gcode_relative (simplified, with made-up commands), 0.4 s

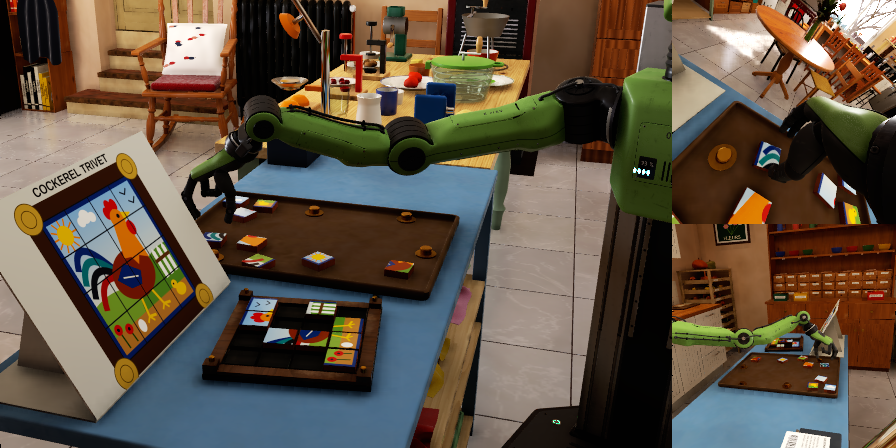R 552 -695 65, 1 0 -100, 33 -94 0, 55, tips 15 12 124, 24 82 125, 6 82 125, -10 40 66. Base. Camera 1527 338 605, -74 -56 -37, -60 80 1

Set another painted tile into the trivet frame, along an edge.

G91 G1 X2.2 Y2.0 Z-32.0 A-0.3 B0.4 C-0.2 S55.1
